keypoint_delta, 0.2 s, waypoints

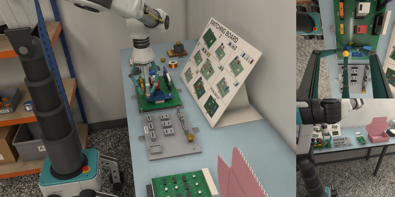R -56 570 942, 0 100 0, 92 0 -38, 29, tips 0 -21 199, 18 10 200, -18 11 200. Base. Camera 616, -5 53 84, 100 9 0

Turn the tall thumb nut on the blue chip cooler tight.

R500499500501500472497500530t500500500i499500500m500500500 B500500500
